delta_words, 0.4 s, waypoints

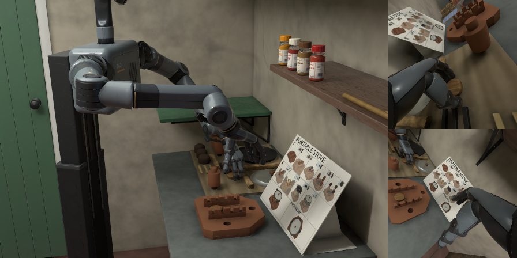R 130 530 1296, 0 100 0, 80 0 61, 96, tips 17 -13 122, 29 106 123, 6 107 125, -18 107 121. L 150 817 1870, 0 100 0, -46 0 89, 54, tips 17 -12 123, 27 -82 125, 6 -82 125, -13 -41 67. Base. Camera 845, -1 31 95, 100 3 0

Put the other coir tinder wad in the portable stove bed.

R right 0t500500500i500500500m500500500r500500500 L right 0 close 15t500493500i500509500m500509500r500500500 B500500500
